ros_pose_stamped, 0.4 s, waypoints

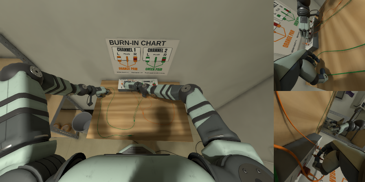R 624 73 62, 84 23 -49, -25 97 2, 0, tips 15 29 90, 16 44 92, 6 37 56, -9 35 50. L 525 250 38, 12 8 -99, -55 84 0, 13, tips 14 -21 90, 14 -57 91, 6 -37 62, -8 -34 55. Base. Head 0 57. Camera 125 1 724, 54 0 -84, 0 -100 0
right_pose: {position: {x: 0.6236, y: 0.0735, z: 0.0620}, orientation: {x: -0.102, y: 0.858, z: 0.073, w: 0.498}}
right_gripper: {position: 0.0000}
right_thumb: {thumb_x: 0.0149, thumb_y: 0.0293, thumb_z: 0.0902}
right_index: {index_x: 0.0158, index_y: 0.0444, index_z: 0.0917}
right_middle: {middle_x: 0.0056, middle_y: 0.0366, middle_z: 0.0564}
right_ring: {ring_x: -0.0085, ring_y: 0.0349, ring_z: 0.0499}
left_pose: {position: {x: 0.5246, y: 0.2502, z: 0.0380}, orientation: {x: -0.285, y: 0.956, z: 0.020, w: 0.071}}
left_gripper: {position: 0.0128}
left_thumb: {thumb_x: 0.0137, thumb_y: -0.0215, thumb_z: 0.0902}
left_index: {index_x: 0.0143, index_y: -0.0572, index_z: 0.0913}
left_middle: {middle_x: 0.0056, middle_y: -0.0366, middle_z: 0.0623}
left_ring: {ring_x: -0.0082, ring_y: -0.0336, ring_z: 0.0551}
base: {forward: 0.0000, left: 0.0000, turn_left: 0.000}
head: {pan: -0.001, tilt: 0.998}

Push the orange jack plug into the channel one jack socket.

right_pose: {position: {x: 0.6239, y: 0.0733, z: 0.0576}, orientation: {x: -0.102, y: 0.858, z: 0.073, w: 0.498}}
right_thumb: {thumb_x: 0.0159, thumb_y: 0.0343, thumb_z: 0.0882}
right_index: {index_x: 0.0168, index_y: 0.0394, index_z: 0.0887}
right_middle: {middle_x: 0.0056, middle_y: 0.0376, middle_z: 0.0544}
right_ring: {ring_x: -0.0085, ring_y: 0.0360, ring_z: 0.0479}
left_pose: {position: {x: 0.5247, y: 0.2503, z: 0.0380}, orientation: {x: -0.285, y: 0.956, z: 0.020, w: 0.071}}
left_gripper: {position: 0.0133}
left_thumb: {thumb_x: 0.0138, thumb_y: -0.0215, thumb_z: 0.0910}
left_index: {index_x: 0.0137, index_y: -0.0570, index_z: 0.0918}
left_middle: {middle_x: 0.0056, middle_y: -0.0366, middle_z: 0.0624}
left_ring: {ring_x: -0.0082, ring_y: -0.0335, ring_z: 0.0548}
base: {forward: -0.0002, left: 0.0002, turn_left: 0.000}
